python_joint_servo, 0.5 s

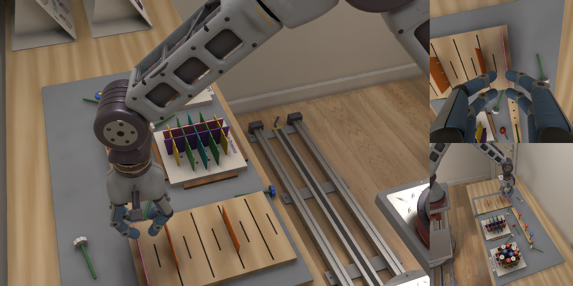R joints 17 36 98 0 46 -9, 825 -174 101, 0 0 -100, 99 -14 0, 13, tips 18 -15 146, 18 15 146, -18 15 147, -18 -15 146. Torso joints 438. Base. Camera 862 333 777, -23 -68 -70, -95 32 0
arm.servo_j([0.305, 0.636, 1.702, 0.002, 0.804, -0.165])
arm.gripper.move(0.013)
arm.move_thumb(0.018, -0.015, 0.146)
arm.move_index(0.018, 0.015, 0.146)
arm.move_middle(-0.018, 0.015, 0.147)
arm.move_ring(-0.018, -0.015, 0.146)
torso.move(0.438)
base.move(0.000, 0.000, 0.000)

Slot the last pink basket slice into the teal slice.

arm.servo_j([0.258, 0.678, 1.681, 0.002, 0.783, -0.249])
arm.move_middle(-0.018, 0.014, 0.147)
